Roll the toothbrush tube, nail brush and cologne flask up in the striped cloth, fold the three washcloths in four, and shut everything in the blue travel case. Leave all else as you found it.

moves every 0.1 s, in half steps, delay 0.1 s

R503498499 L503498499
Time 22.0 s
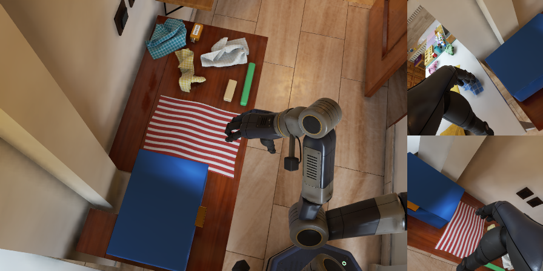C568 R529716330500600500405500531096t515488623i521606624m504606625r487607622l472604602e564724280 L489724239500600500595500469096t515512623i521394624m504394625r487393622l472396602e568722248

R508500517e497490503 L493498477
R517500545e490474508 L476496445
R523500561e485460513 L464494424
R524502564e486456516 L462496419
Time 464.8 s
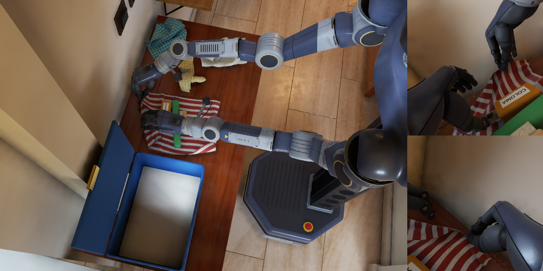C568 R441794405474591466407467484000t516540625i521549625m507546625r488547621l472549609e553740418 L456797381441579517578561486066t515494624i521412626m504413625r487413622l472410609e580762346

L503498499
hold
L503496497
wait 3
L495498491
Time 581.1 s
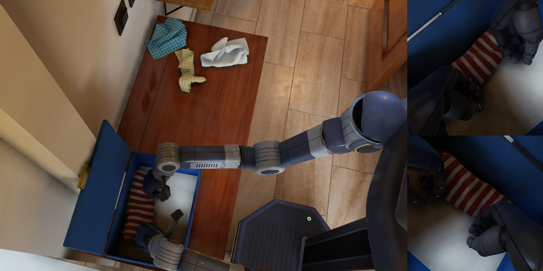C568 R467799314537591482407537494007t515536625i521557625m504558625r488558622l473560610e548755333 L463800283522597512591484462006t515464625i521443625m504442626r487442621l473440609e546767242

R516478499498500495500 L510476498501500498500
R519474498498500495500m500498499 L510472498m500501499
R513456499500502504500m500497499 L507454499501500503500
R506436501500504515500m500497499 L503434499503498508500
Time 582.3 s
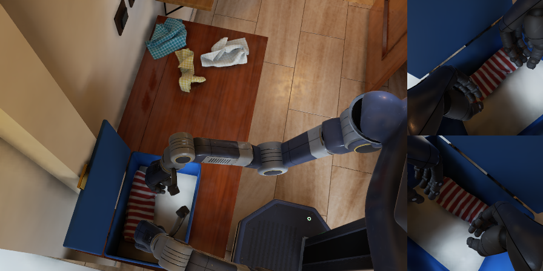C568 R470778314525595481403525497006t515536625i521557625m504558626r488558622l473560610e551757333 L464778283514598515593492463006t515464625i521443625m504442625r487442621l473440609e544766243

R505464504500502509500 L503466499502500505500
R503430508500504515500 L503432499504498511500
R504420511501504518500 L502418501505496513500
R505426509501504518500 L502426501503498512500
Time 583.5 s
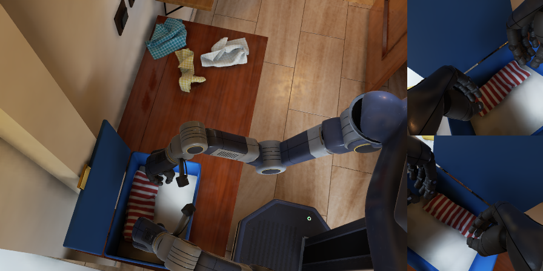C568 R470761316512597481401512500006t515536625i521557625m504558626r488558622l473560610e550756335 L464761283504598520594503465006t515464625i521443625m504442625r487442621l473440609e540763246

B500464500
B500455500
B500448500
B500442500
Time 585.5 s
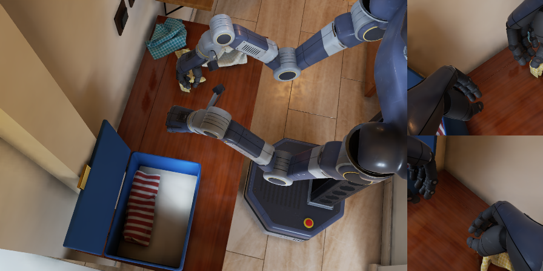C568 R489761398512597481401512499006t515536625i521557625m504558626r488558622l473560610e569756417 L483761366504598520594503465006t515464625i521443625m504442625r487442621l473440609e559763328

R501512512499492508500t500496500i500504500m500504500r500504500l500504500 L513502501506500501500t500504500i500496500m500497500r500496500l500496500
R499524517497482516500t500488500i500513500m500512500r500512500l500510500 L521508497513500501500t500512500i500488500m500488500r500488500l500492500
R500528520496478518500t500485500i500515500m500515500r500511500l501511500 L525510494515502500500t500518500i500482500m500486500r500484500l500486500
R500528520498478519500r500509500l501509500 L527508495515502500500i500485500m500487500
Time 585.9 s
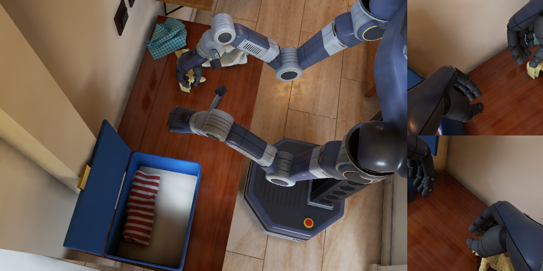C568 R488764401507598480400506493015t515532625i521562625m504562626r488562622l473564610e572759419 L485762366504597524594505465014t515468625i521439625m504438625r487438621l473437610e562765327

R500530520498480519500r500507500l500508500 L527508495514500502500m500491500r500492500l500489500
R499530522496480518500 L524510496514500502500r500496500
R499530522496480518500 L524510496515502500500
R497530521495480520500 L524508496515502500500
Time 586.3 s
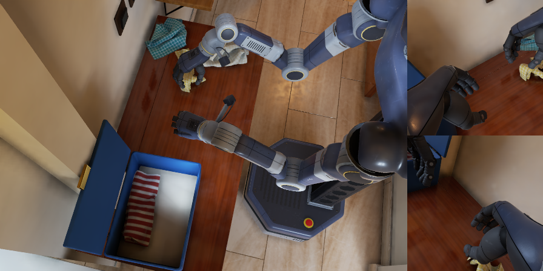C568 R487770406497598478403492476037t515521625i521573625m504573626r488573622l473575610e579763421 L490764366503594535593510465043t514482625i521424625m504424625r487424621l472422610e570769324

R497530521495478520500 L524508496515500500500
R499530522496478518500 L526510496515500500500
R499530522498480519500 L526510496514502502500
R500526520499482517500 L524508496514502502500
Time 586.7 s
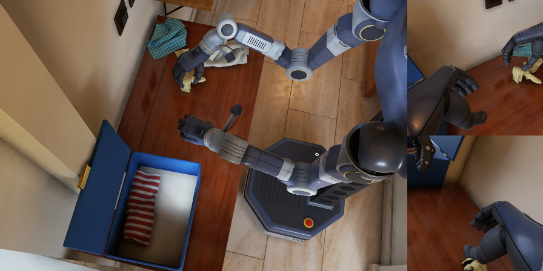C568 R486777410487596474411477461037t515521625i521573625m504573626r488574622l473576610e584765423 L496766365503589546593514466044t514482625i521424625m504424625r487423621l473421610e579771321

R500516511498488510500 L514504498509500500500
R501504503
hold
hold
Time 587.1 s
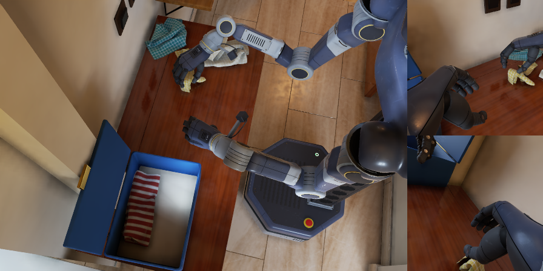C568 R485781413482594471417469454037t515521625i521573625m504573626r488574622l473576610e585766424 L498767365503586551593517467044t514482625i521424625m504424625r487423621l473421610e584772319

L503500499
hold
hold
R503500497 L503500499
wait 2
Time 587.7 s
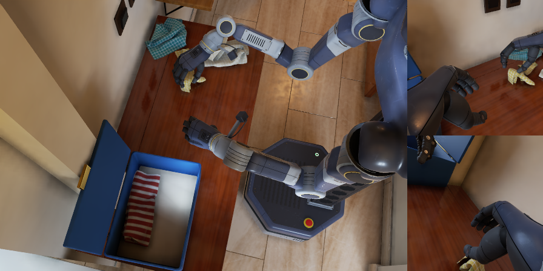C568 R486781413482594471417470454037t515521625i521573625m504573626r488574622l473576610e586766424 L499767365503586551593517466044t514482625i521424625m504424625r487423621l473421610e584772319

hold
R500512509499490508500 L512504497506500501500
R498524519497482516500 L522508495513500501500
R498530523498480519500 L526510496515502500500
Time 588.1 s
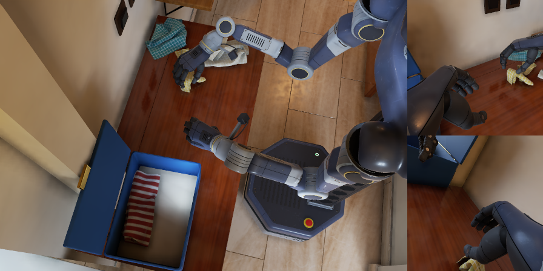C568 R485783414480593470420466450037t515521625i521573625m504573626r488574622l473576610e586766424 L500768365503584554593518467044t514482625i521424625m504423625r487423621l473421610e586772318

R498528519499480517500 L523508497514502502500
R499516513498488510500 L512504497508500501500
R501504503498496504500 L505500498
hold
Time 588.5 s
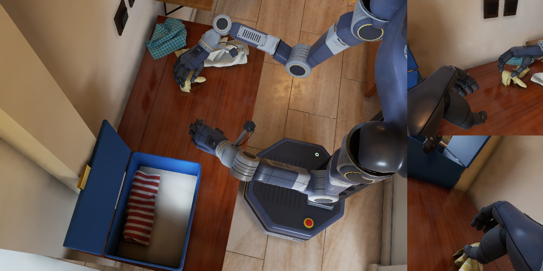C568 R484788417474590465430458442037t515521625i521573625m504573626r488574622l473576610e585765427 L504769364503579561592521468044t514482625i521424625m504424625r487423621l473421610e593772316

L503500499
R503500499
R503510497500492500500
R507522494500484500500
R508524493500480500500
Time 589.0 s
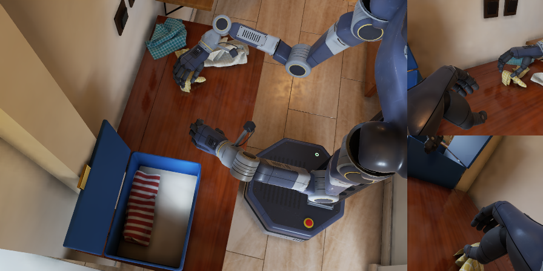C568 R485789417475590465432458440037t515521625i521573625m504573626r488574622l473576610e584765427 L504769364503580561592521468044t514482625i521424625m504424625r487423621l473421610e593772316

R507526490500480500500
R506526492500480500500
R506526492500482500500
R502520495500490500500
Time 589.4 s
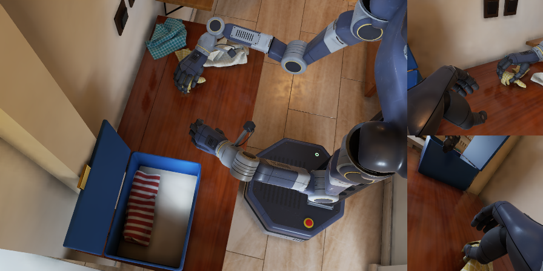C568 R486795415481590461442458431037t515521625i521573625m504573626r488574622l473576610e580762429 L504769364503580561592521468044t514482625i521424625m504423625r487423621l473421610e593772316

R499516497
R495512498
R494512499
R491506500
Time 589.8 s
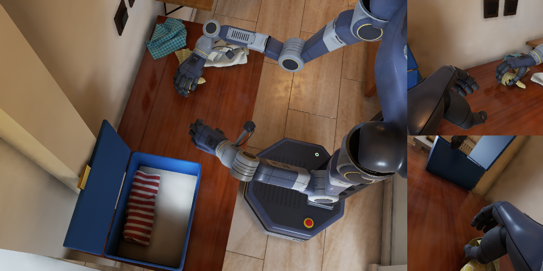C568 R486799414483590460445458428037t515521625i521573625m504573626r488574622l473576610e577761430 L504769364503580561592521468044t514482625i521424625m504424625r487423621l473421610e593772316

R488500501
R488498501
R488500501
R488498501
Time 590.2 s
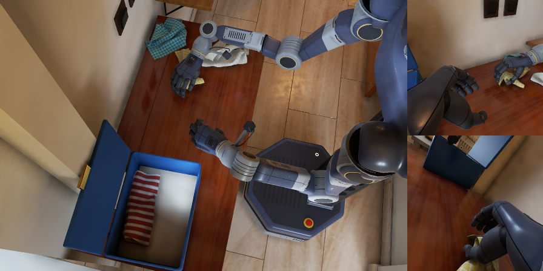C568 R483801414483590460445458428037t515521625i521573625m504573626r488574622l473576610e575759431 L504769364503580561592521468044t514482625i521424625m504424625r487423621l473421610e593772316

R488496501
hold
R500498500
hold
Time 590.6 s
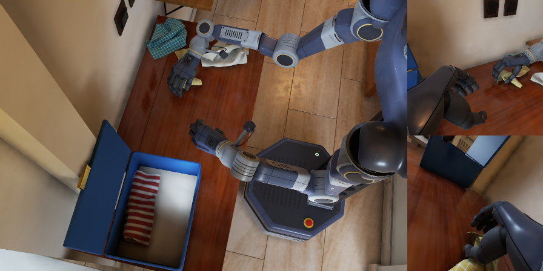C568 R480800415482590460445458428037t515521625i521573625m504573626r488574622l473576610e572757431 L504769364503580561592521468044t514482625i521424625m504423625r487423621l473421610e593772316

hold
R500500496500510500500
R500500491500520500500
R500498489502524501500
R500496491502524501500
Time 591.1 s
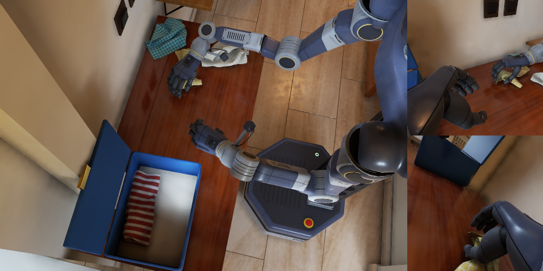C568 R480801414480590462440458432037t515521625i521573625m504573626r488574622l473576610e575760429 L504769364503580560592521468044t514482625i521424625m504423625r487423621l473421610e593772316

R500498491499524502500
R497500492499524502500
R493500492500522500500
R488498497499518497500
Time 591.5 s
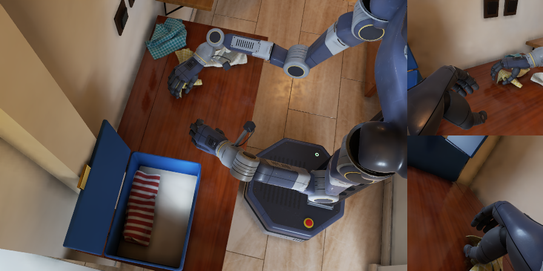C568 R479800412472590467428458445037t515521625i521573625m504573626r488574622l473576610e583764425 L504769364503580561592521468044t514482625i521424625m504424625r487423621l473421610e593772316

R487498499499518497500
R487500501501518498500
R488502501501518498500
R489498500500516500500
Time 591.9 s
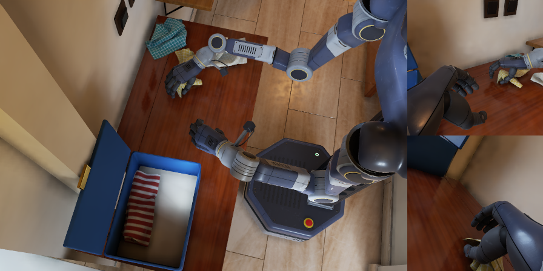C568 R476801412470591470420459456037t515521625i521573625m504573626r488574622l473576610e585765423 L504769364503580561592521468044t514482625i521424625m504423625r487423621l473421610e593772316

R494498499500510500500
hold
hold
R504500500t500506500i500496500m500495500r500496500l500498500
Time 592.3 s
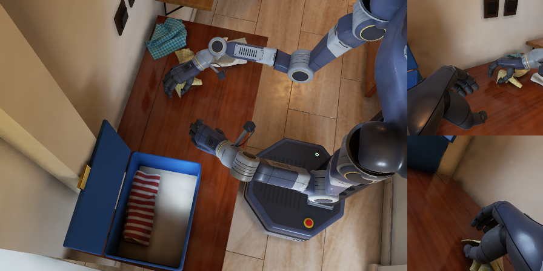C568 R474801412468591473417459462037t515521625i521573625m504573626r488574622l473576610e585766422 L504769364503580561592521468044t514482625i521424625m504424625r487423621l473421610e593772316

R506500501i500495500r500495500l500497500
R507500503t500506500m500494500r500495500
R507500503t500505500i500495500m500494500r500495500l500497500
R507502503t500505500i500495500m500494500r500495500l500497500
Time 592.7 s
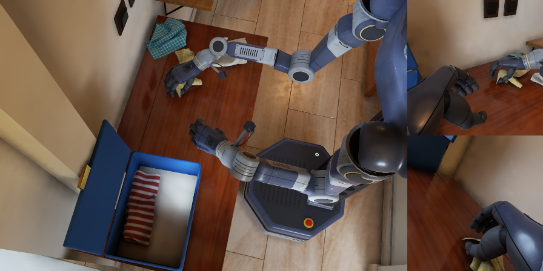C568 R475801413468591473417459462026t515527625i521568625m504567626r488569622l473573610e586766422 L504769364503580561592521468044t514482625i521424625m504423625r487423621l473421610e593772316

R508502501t500505500i500495500m500494500r500495500l500496500
R506500501t500504500i500495500m500494500r500495500l500495500
R505500502t500505500i500495500m500494500r500495500l500495500
R507502503t500505500i500495500m500494500r500495500l500495500
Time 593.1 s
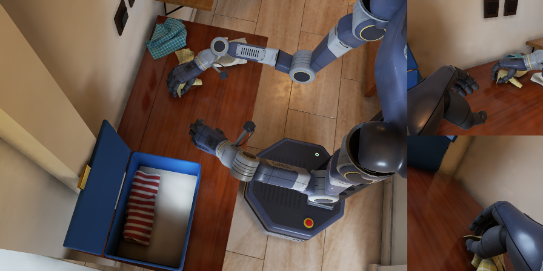C568 R476801413468591473417459462014t515532625i521562625m504560626r488563622l473568610e587767422 L504769364503580561592521468044t514482625i521424625m504423625r487423621l473421610e593772316

R508502501t500505500i500495500m500494500r500495500l500494500
R508500501t500505500i500495500m500494500r500495500l500494500
R505500502t500505500i500495500m500494500r500495500l500494500
R505502502t500505500i500494500m500494500r500495500l500494500
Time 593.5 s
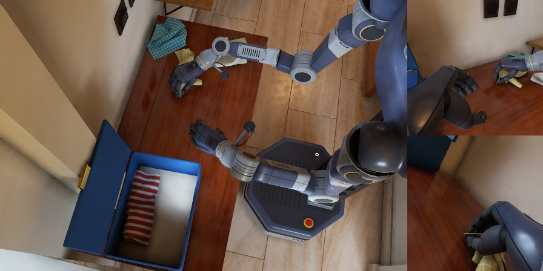C568 R477802414468591473417459462001t515538625i521556626m504552626r488556622l473561610e588767422 L504769364503580561592521468044t514482625i521424625m504423625r487423621l473421610e593772316

Rt500506500i500494500m500495499r500495500l500494500
Rt500507499i500493499r500495500l500494499
Rt500506499i500496499r500494500l500492499
Rt501516494i499490496m501494497
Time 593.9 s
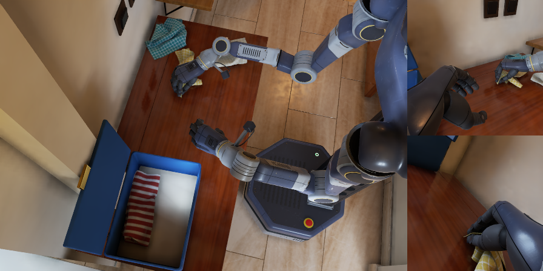C568 R477802414468591473417459462000t515540626i521552626m504550627r488550622l472554609e589767422 L504769364503580561592521468044t514482625i521424625m504423625r487423621l473421610e593772316

Rt503527488i498484494m501491495
Rt504534482i498480491m501488494
hold
hold
Rt504532484
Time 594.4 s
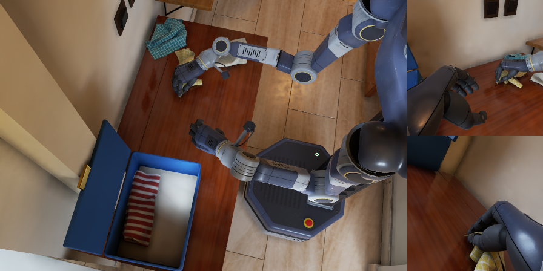C568 R477802414468591473417459462000t515543625i521551626m505549626r488547622l472549609e589767422 L504769364503580561592521468044t514482625i521424625m504423625r487423621l473421610e593772316

hold
hold
R506478505493504497500
R510458511488508492500
R511452514486508492500
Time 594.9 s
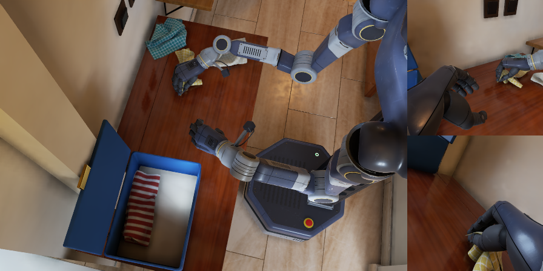C568 R478799415469590470415460465000t515543624i521551626m505549627r488547622l472549609e589767422 L504769364503580561592521468044t514482625i521424625m504423625r487423621l473421610e593772316

R510454511486508492500
R508452510486508492500
R509452513486508492500
R509452513486508492500
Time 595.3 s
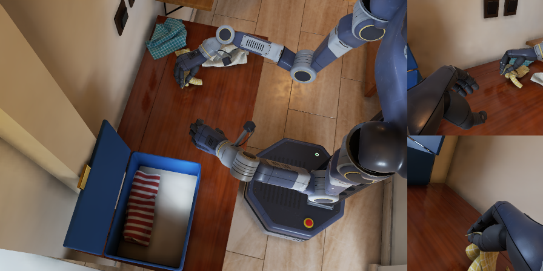C568 R480789417473589463411462475000t515543624i521551626m505549627r488547622l472549609e589767422 L504769364503580561592521468044t514482625i521424625m504423625r487423621l473421610e593772316

R510452511486508492500
R516444507482510492500
R524436504477512492500
R528434502478510490500
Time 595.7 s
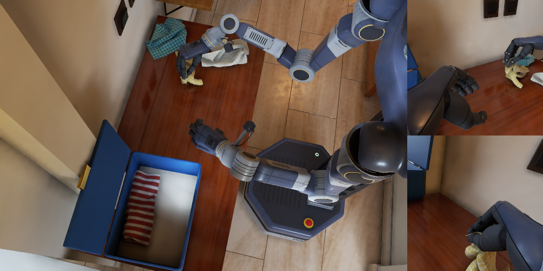C568 R483777419475585453407466486000t515543624i521551626m505549627r488547622l472549609e588767423 L504769364503580561592521468044t514482625i521424625m504423625r487423621l473421610e593772316

R528434502478510490500
R527434503475510491500
R528434502475510491500
R526434501478510490500
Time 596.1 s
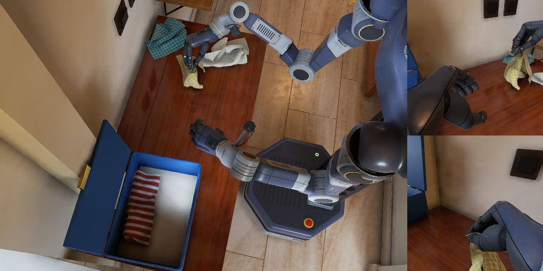C568 R489762419477577441404471500000t515543624i521551626m505549627r488547622l472549609e588767423 L504769364503580561592521468044t514482625i521424625m504423625r487423621l473421610e593772316

R526436501478510490500
R525444498479508493500
R523452493483504494500
R522456490486502496500
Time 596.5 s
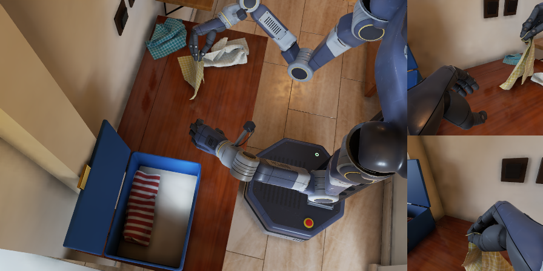C568 R495749418477568431403478511000t515543624i521551626m505549627r488547622l472549609e587766423 L504769364503580561592521468044t514482625i521424625m504423625r487423621l473421610e593772316

R522456490486502498500
R522456490486502498500
R522456490486502496500
R522456490486504496500
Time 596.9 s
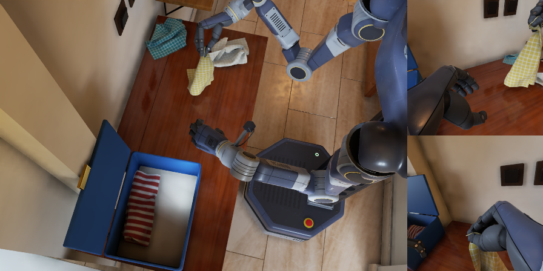C568 R499739416477561424403482515000t515543624i521551626m505549627r488547622l472549609e586766423 L504769364503580561592521468044t514482625i521424625m504423625r487423621l473421610e593772316

R522458490486504498500
R514474493
hold
R503500499498498499500
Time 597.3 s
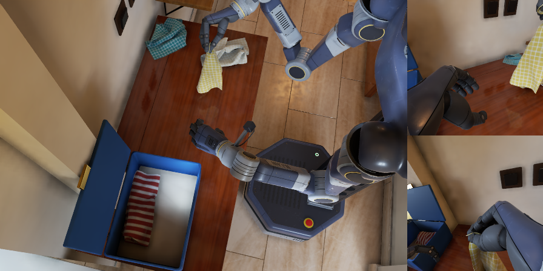C568 R502732414476555420403485518000t515543624i521551626m505549627r488547622l472549609e585765423 L504769364503580561592521468044t514482625i521424625m504423625r487423621l473421610e593772316

hold
R502500501500500500500
hold
hold
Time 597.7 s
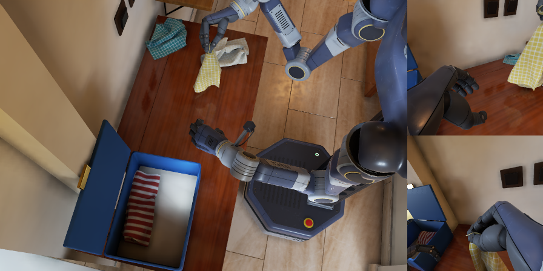C568 R502732414477555420403485517000t515543624i521551626m505549627r488547622l472549609e584765423 L504769364503580561592521468044t514482625i521424625m504423625r487423621l473421610e593772316

hold
hold
hold
hold
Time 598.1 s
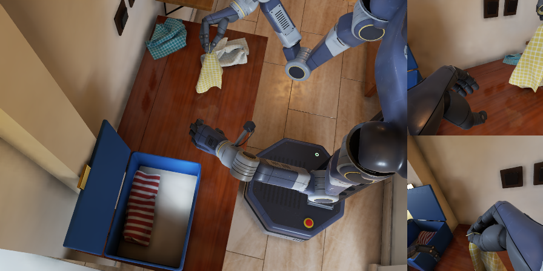C568 R502732414477555420403485517000t515543624i521551626m505549627r488547622l472549609e584765423 L504769364503580561592521468044t514482625i521424625m504424625r487423621l473421610e593772316

hold
hold
hold
hold
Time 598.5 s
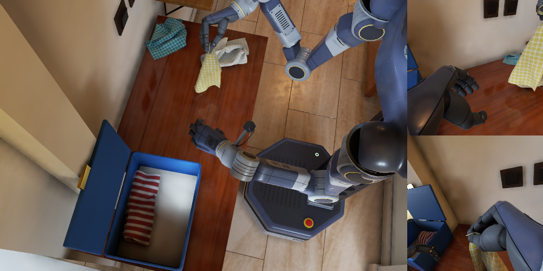C568 R502732414477555420403485517000t515543624i521551626m505549627r488547622l472549609e584765423 L504769364503580561592521468044t514482625i521424625m504423625r487423621l473421610e593772316

hold
hold
hold
R501498498500502500500 L502498501503498499500
R497494501501510498500 L502500505509494495500
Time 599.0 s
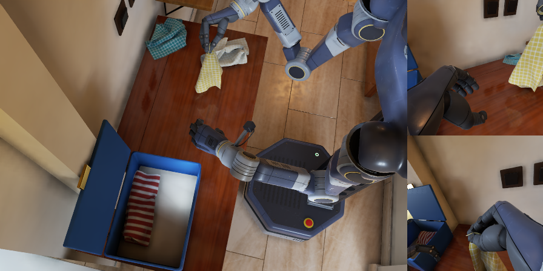C568 R502732414477555420403485517000t515543624i521551626m505549627r488547622l472549609e584765423 L504769364503580561592521468044t514482625i521424625m504423625r487423621l473421610e593772316

R493492501503520497500 L501500512514488493500
R491492500503524497500 L501500516517486492500
R491492500501522498500 L501502516519486491500
R491490500503522499500 L501502516519486491500
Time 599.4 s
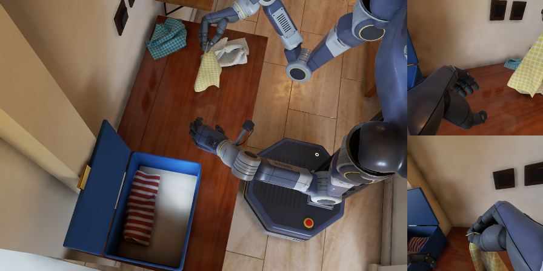C568 R500731415468557424405486529000t515543624i521551626m505549627r488547622l472549609e585766422 L504769367502574568595519477044t514482625i521424625m504423625r487423621l473421610e596772315

R491492500503524497500 L501502516518486490500
R490492502502524496500 L501500516518486490500
R489492500502524496500 L502502514518484490500
R489492500503524497500 L501502516518484490500
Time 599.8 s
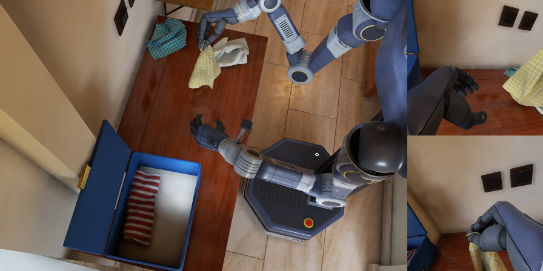C568 R497729416457559432412488545000t515543624i521551626m505549627r488547622l472549609e586766420 L503769371499563578598514490044t514482625i521424625m504423625r487423621l473421610e600772313

R491492500503522497500 L503502517519486491500
R491492500503522497500 L503500517519486491500
R491490500503524497500 L503500517518486490500
R489490500503524499500 L501502516517486492500
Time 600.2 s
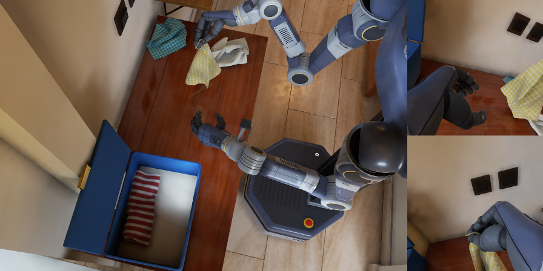C568 R494728416447561442421489560000t515543624i521551626m505549627r488547622l472549609e584765418 L503769375494552585600507503044t514482625i521424625m504423625r487423621l473421610e604771310

R489492500503522499500 L502502514517486492500
R496496500501514498500 L503500508
L503498503503498499500
hold
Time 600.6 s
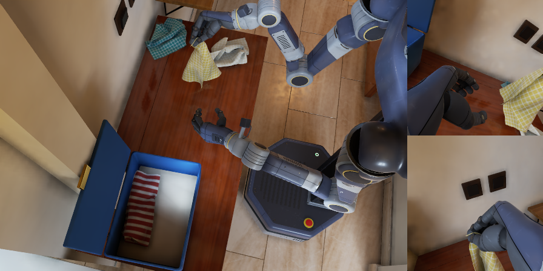C568 R492727417439563451431489571000t515543624i521551626m505549627r488547622l472549609e582765416 L503770378489543590599501512044t514482625i521424625m504423625r487423621l473421610e606771309

hold
hold
hold
hold
